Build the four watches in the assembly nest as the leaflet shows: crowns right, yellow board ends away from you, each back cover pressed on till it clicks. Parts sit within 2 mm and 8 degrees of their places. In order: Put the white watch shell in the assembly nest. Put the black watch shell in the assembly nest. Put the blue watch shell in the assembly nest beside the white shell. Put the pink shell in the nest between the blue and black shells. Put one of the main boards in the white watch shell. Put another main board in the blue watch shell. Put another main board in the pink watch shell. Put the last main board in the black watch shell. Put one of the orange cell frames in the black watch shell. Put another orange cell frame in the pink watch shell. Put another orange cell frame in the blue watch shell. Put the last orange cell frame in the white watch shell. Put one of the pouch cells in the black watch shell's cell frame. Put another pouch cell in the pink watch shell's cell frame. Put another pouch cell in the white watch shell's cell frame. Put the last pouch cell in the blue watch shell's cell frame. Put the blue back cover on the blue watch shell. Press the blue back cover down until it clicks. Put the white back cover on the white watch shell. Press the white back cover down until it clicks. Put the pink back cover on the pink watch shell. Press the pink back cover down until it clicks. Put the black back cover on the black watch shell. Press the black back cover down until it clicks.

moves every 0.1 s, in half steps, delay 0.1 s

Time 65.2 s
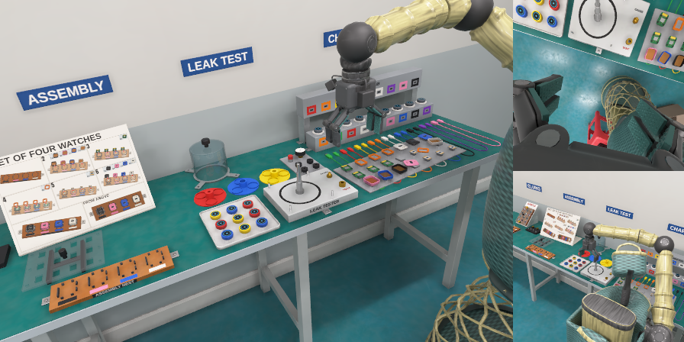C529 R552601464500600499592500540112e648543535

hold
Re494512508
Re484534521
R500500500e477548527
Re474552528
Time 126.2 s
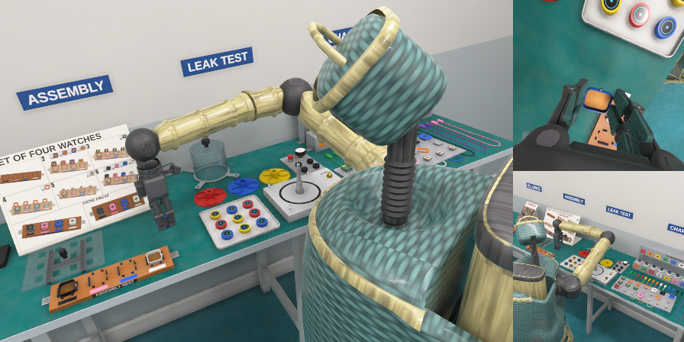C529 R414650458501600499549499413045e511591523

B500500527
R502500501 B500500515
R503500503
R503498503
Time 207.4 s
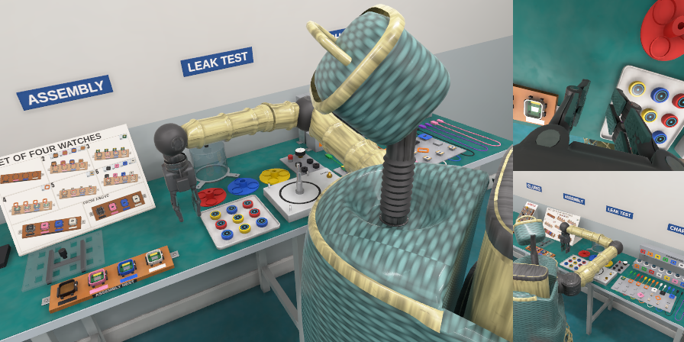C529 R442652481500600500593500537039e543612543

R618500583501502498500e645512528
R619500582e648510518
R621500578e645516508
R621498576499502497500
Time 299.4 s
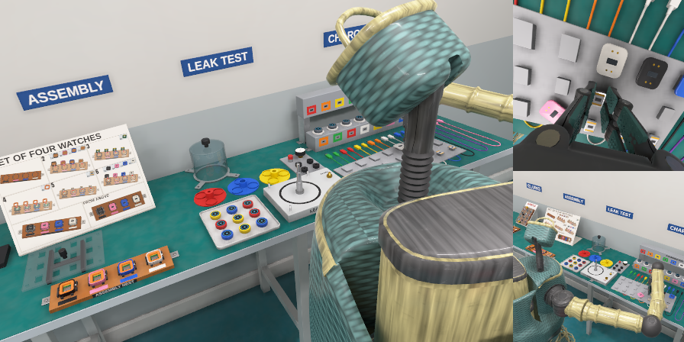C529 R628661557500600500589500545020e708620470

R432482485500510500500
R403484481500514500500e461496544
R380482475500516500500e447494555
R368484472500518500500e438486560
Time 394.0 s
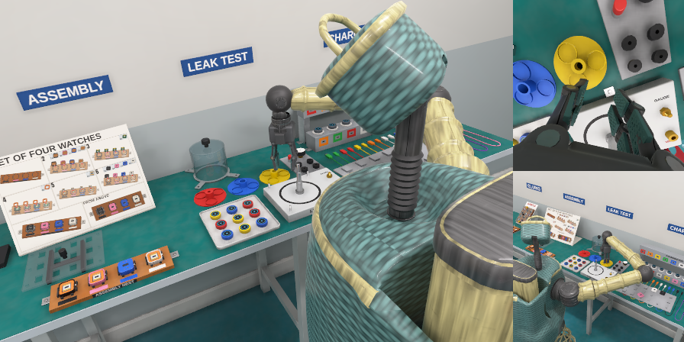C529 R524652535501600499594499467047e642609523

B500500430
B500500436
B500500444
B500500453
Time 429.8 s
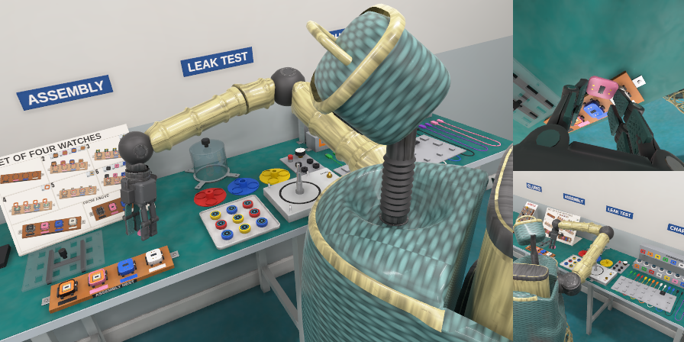C529 R404650453486597479586502450045e515583526

hold
hold
R488500488499508502500
R476500476499516502500
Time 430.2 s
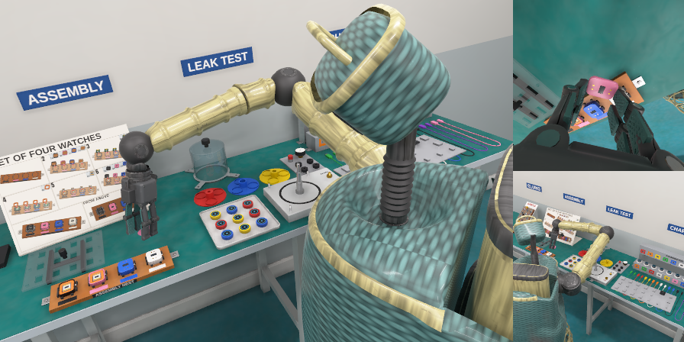C529 R403650453485597479585502448045e514583525

R459502460498526504500
R447504448495534506500
R440508443495536506500
R440510443493536506500
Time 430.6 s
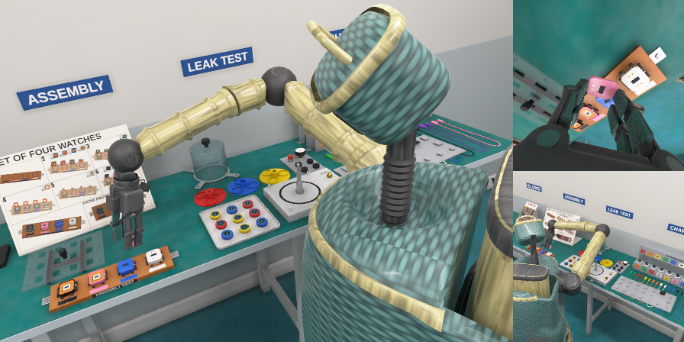C529 R393652443478596481571502430045e505580518

R440514443492538507500
R442518443491538509500
R447520448492534507500
R453520453492528507500
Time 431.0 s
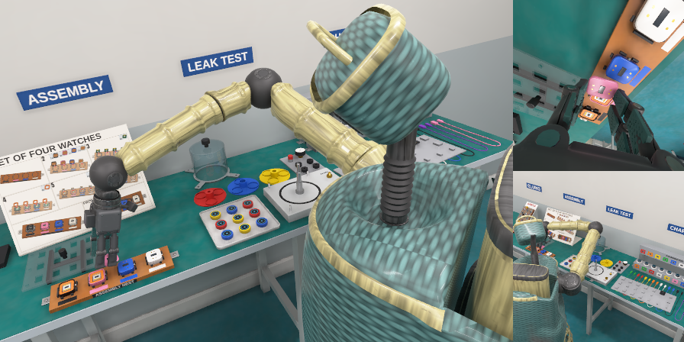C529 R380655431469594483549500413045e494577508

R466514467495520506500
R480508480497512503500
R493502492497506501500
hold
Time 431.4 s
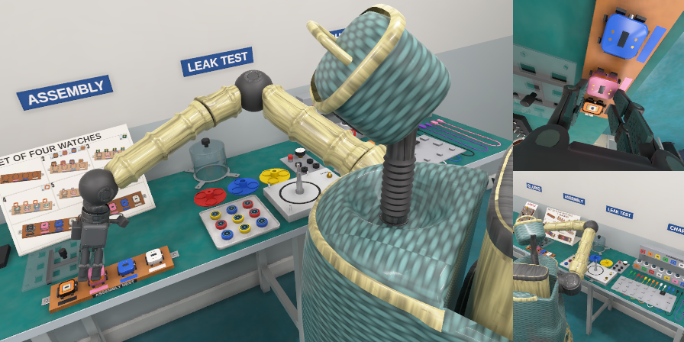C529 R375658426465592484540499408045e489577504

R500500500
hold
hold
R502500501
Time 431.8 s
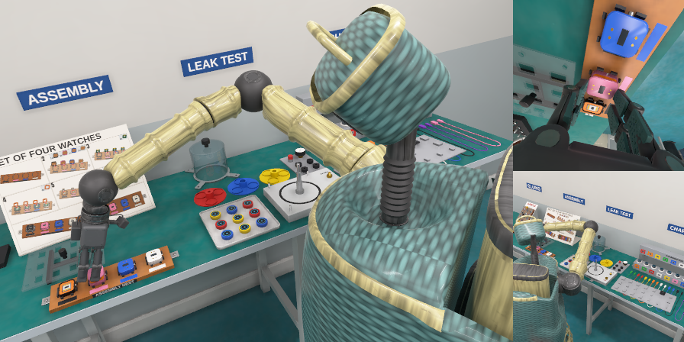C529 R375658426465592483540499408045e489577504

hold
R502500501
hold
hold
R500504500
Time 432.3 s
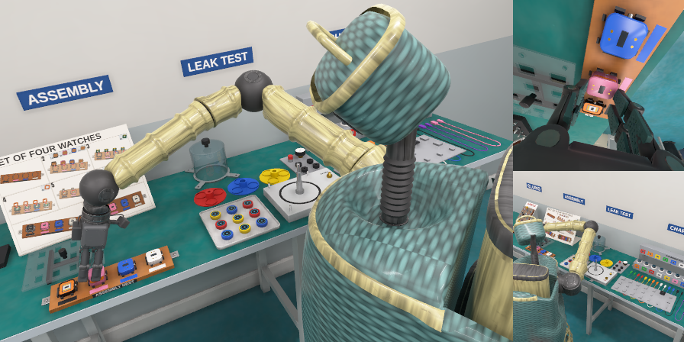C529 R375658426465592483540499408045e490577504

R501510498
R499512497
R498508499
hold
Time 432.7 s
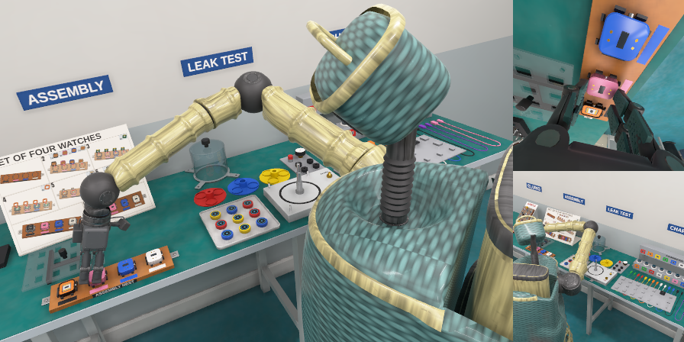C529 R375660426465592483540499408045e489578504

R500502500
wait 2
R500502500502500501510
R500502500500500500507
hold
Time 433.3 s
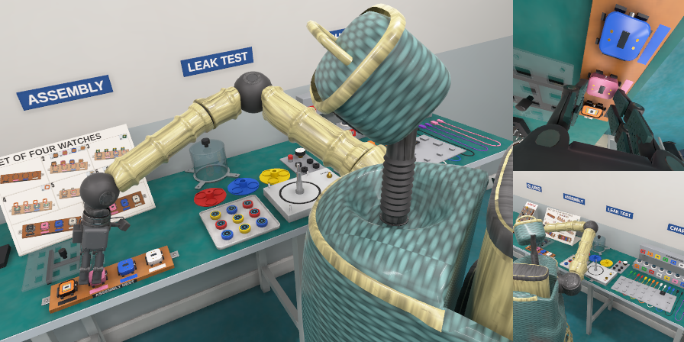C529 R375660426465592484540499408053e489578504

hold
hold
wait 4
R499498497
hold
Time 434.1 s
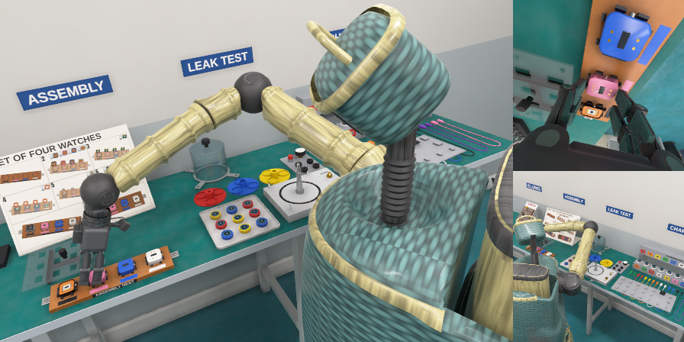C529 R375660426465592483540499408052e489578504

hold
hold
R500490500
R500480500
R501480498504500495500
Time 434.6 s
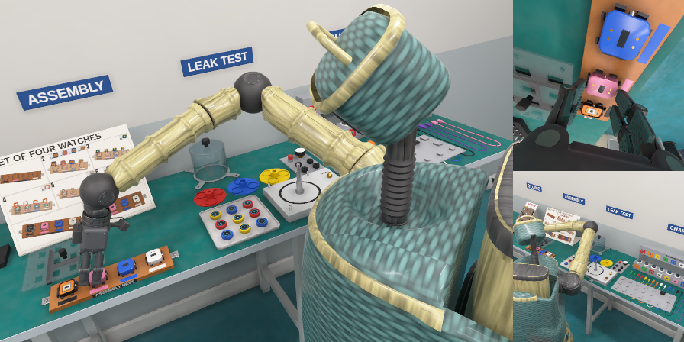C529 R375658426465592483540499408052e489577504

R503490499505500489500
R504500500508500482500
R505504504511500474500
R505506502513500471500
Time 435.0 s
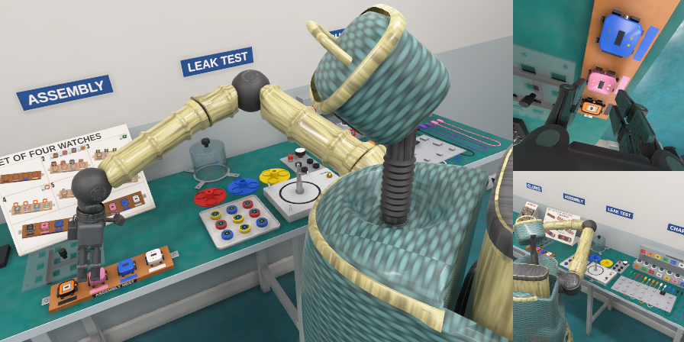C529 R376657426475596488540499408052e485576499

R506506501513500471500
R506508501511500474500
R506508501510500478500
R504506502507500484500
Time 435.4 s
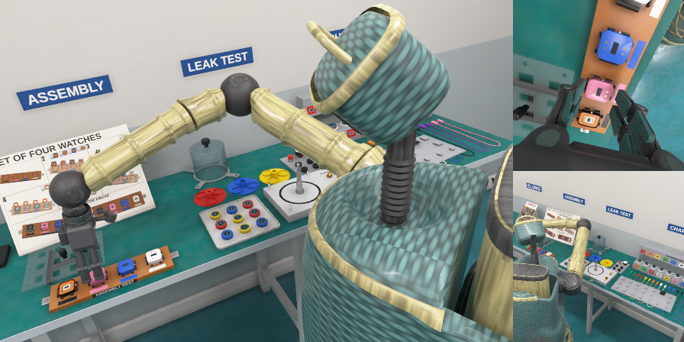C529 R377658426497600497540498408052e478576491

R501502498505500489500
hold
hold
hold
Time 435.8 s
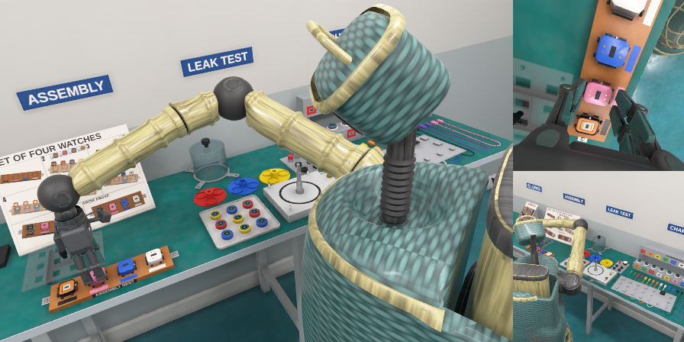C529 R377659426502600499540498408052e476576488

R500502500500500500464
hold
R502502501
hold
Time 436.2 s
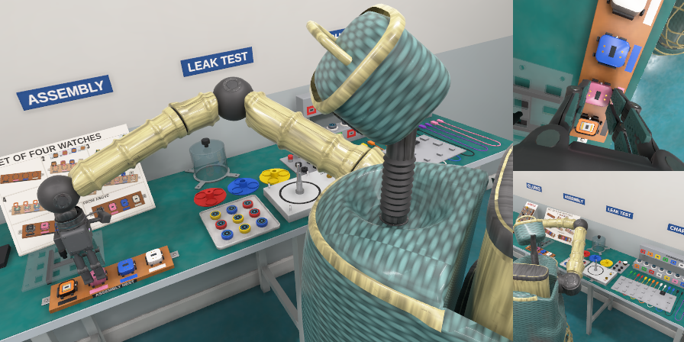C529 R378659426502600499540498408016e476576488

hold
hold
R500502500
R500506500
R500510500
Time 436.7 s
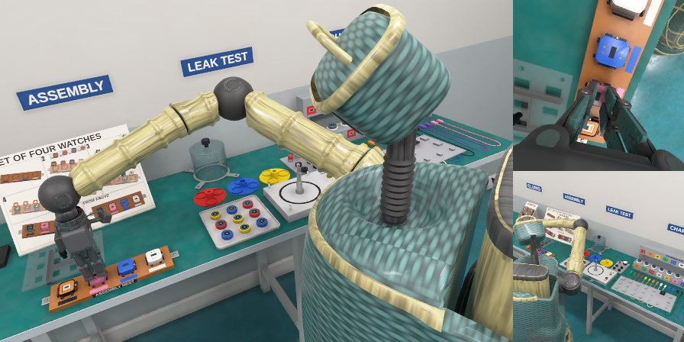C529 R378660427502600499540498408017e476576489

R498510499
R500512500
R500520500
R500524500
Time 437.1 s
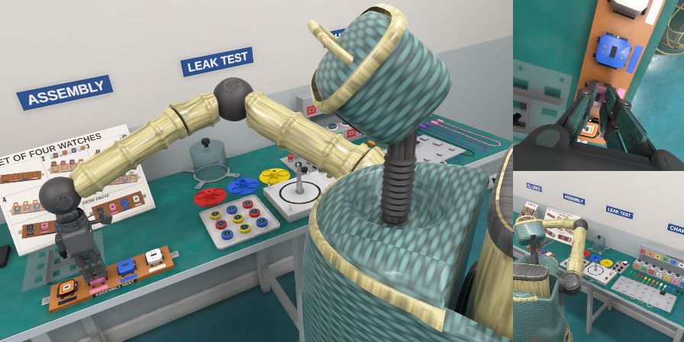C529 R377660426501600499540499408016e476577489

R500528500
R500528500
hold
R499528497
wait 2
R499504497
R502482501
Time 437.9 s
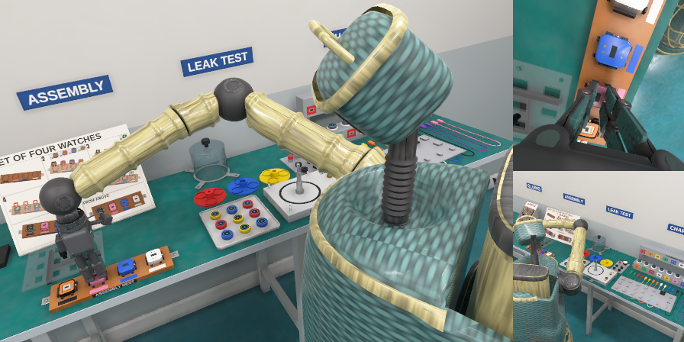C529 R377661426501600499540499408016e476577488

R514476513500498500500
R530476531499494502537
R548474554500490500500
R562466572500488500500
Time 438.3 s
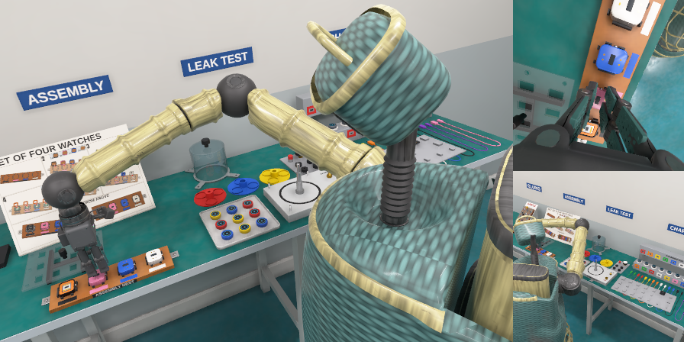C529 R383656433501600499544499410042e483573495

R571472578500486500500
R572488578501486498500
R571500578501486498500
R572500578501486498500
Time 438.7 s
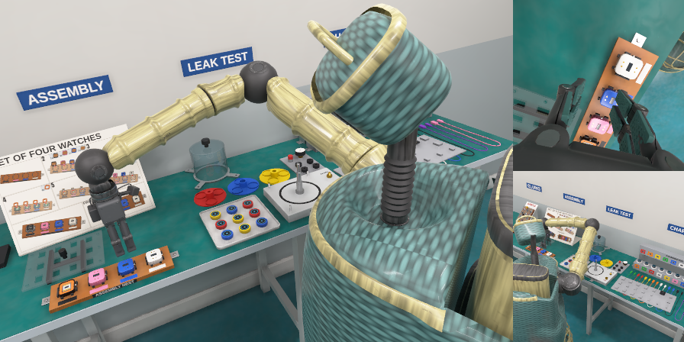C529 R397652447501600500552499414053e499571510

R572496578501486498500
R572496580501486498500
R571496578499484497500
R572494578499484497500
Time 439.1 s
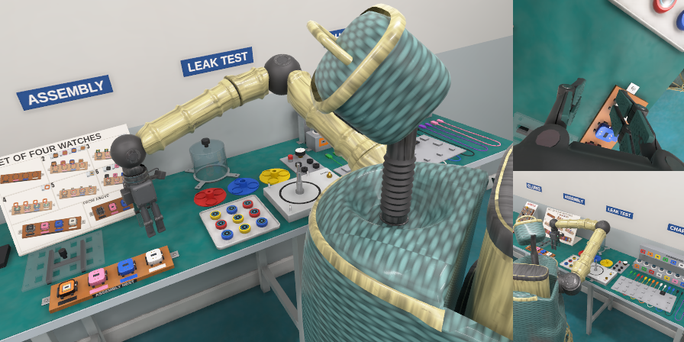C529 R413652464501600500561499421053e518572522

R572496578501486498500
R571498578500486500500
R571500578501486498500e590520543
R571500578501486498500e588526539
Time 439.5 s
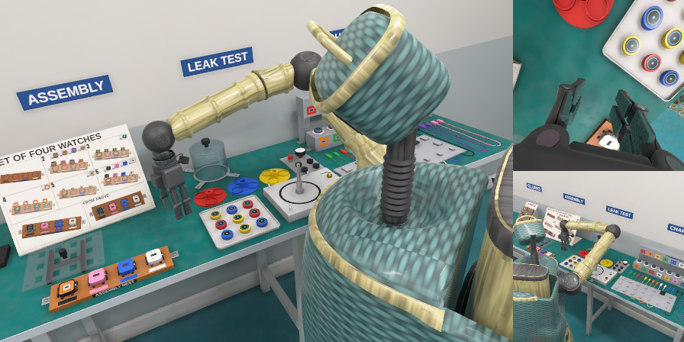C529 R428651481501600499569499428053e538575532

R564502572501486498500
R557504563501488498500
R540502542501492498500
R522500523
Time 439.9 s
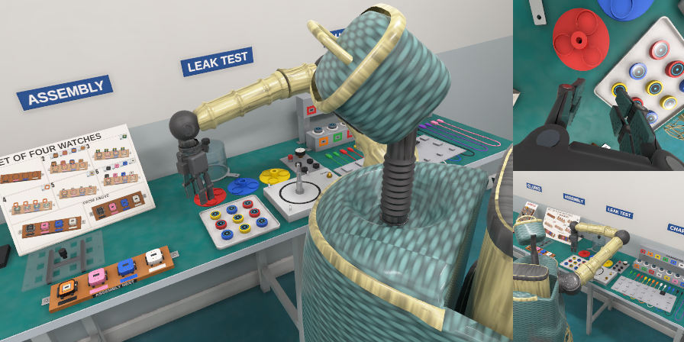C529 R442652496501600499576499435053e554579538

R509500510
hold
hold
R498498499500498500500
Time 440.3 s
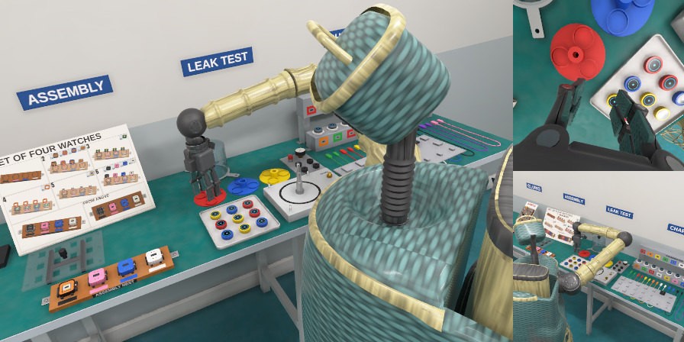C529 R444652498501600499576499435054e555580538

hold
hold
hold
B500500495
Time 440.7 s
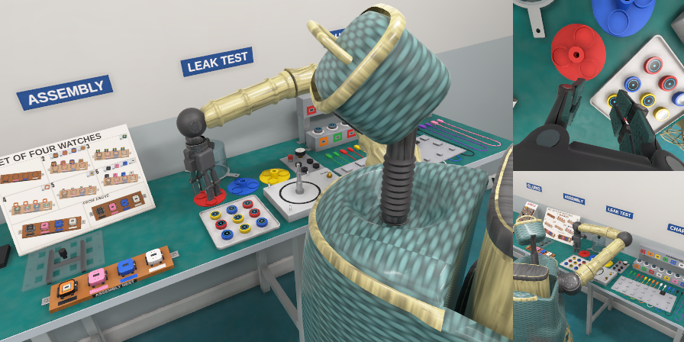C529 R444652498501600499577499436053e555580538

B500500484
B500500472
R504500502 B500500461
B500500451
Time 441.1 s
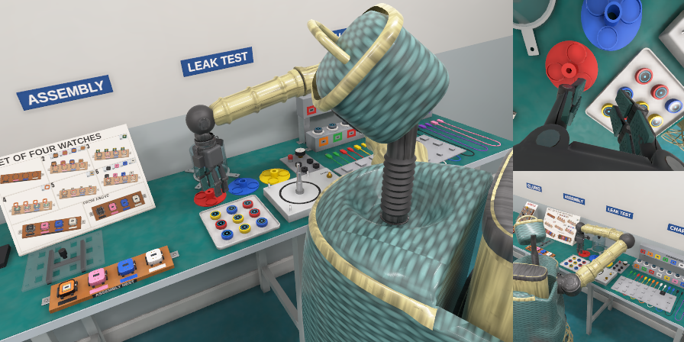C529 R455652506502600499572498430053e569580538

B500500443
R503498499500502500500 B500500435
B500500429
B500500424
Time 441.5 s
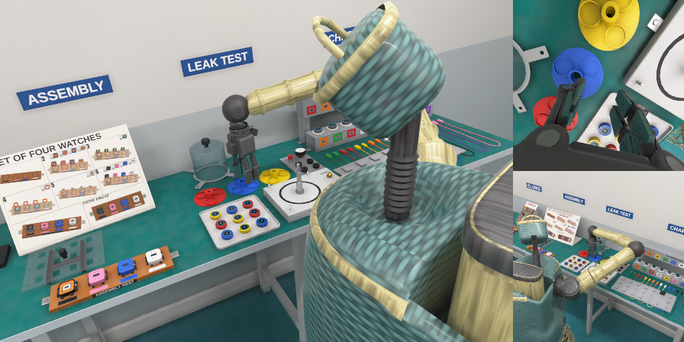C529 R484652523501600499556498418053e602580532

R500500500 B500500422
B500500422
B500500423
B500500425
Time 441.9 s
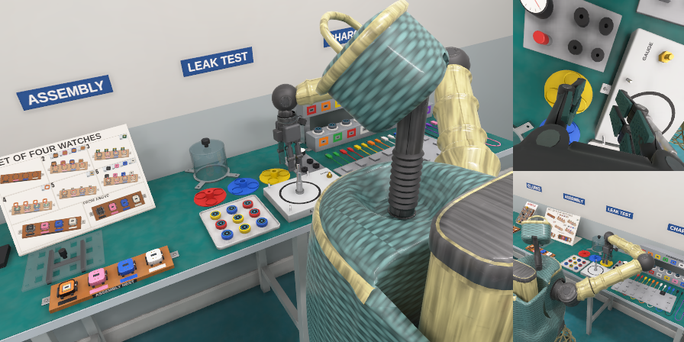C529 R524652535501600499536498407053e641580516

B500500430
B500500436
B500500444
B500500452
